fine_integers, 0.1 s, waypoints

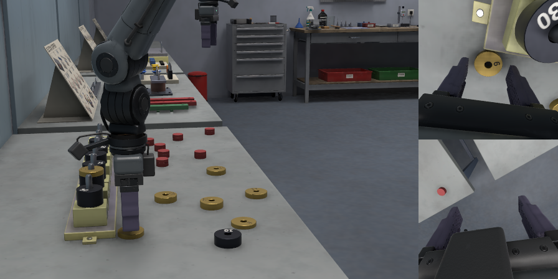R 348 -535 272, 0 0 -100, 0 -100 0, 94. L 280 520 34, 0 0 -100, 34 -94 0, 62. Base. Camera -71 1508 415, 20 -95 -22, -98 -20 -1
34822,-53507,27160,-31413,1,5,9400,28040,52008,3400,-30950,-5343,-8,6175,0,0,0

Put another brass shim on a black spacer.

34822,-53538,27161,-31413,2,2,9400,28136,52028,1801,-30946,-5477,2,2175,-21,-4,-5
